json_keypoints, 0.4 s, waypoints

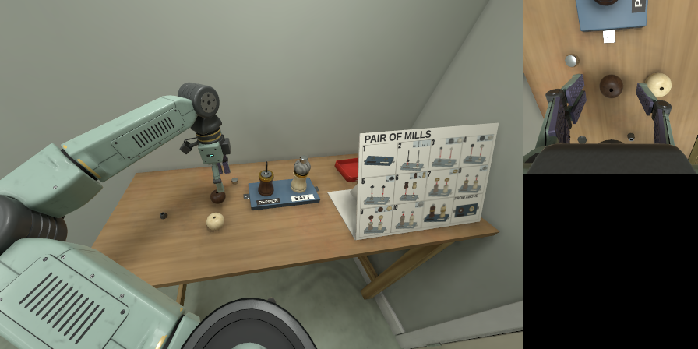R 668 48 958, 0 -6 -100, -100 9 0, 75. Base. Head -9 41. Camera 239 -13 1339, 74 -12 -66, -16 -99 0
{"arm": {"points": [667.7, 55.0, 1078.1, 715.0, 43.6, 958.5, 620.0, 51.8, 958.2]}, "base": [0.0, 0.0, 0.000], "head": [-0.160, 0.721]}

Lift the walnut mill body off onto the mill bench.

{"arm": {"points": [667.5, -13.9, 1118.2, 712.4, -39.7, 999.9, 617.7, -28.4, 999.9]}, "base": [-0.1, 0.0, 0.000], "head": [-0.159, 0.720]}
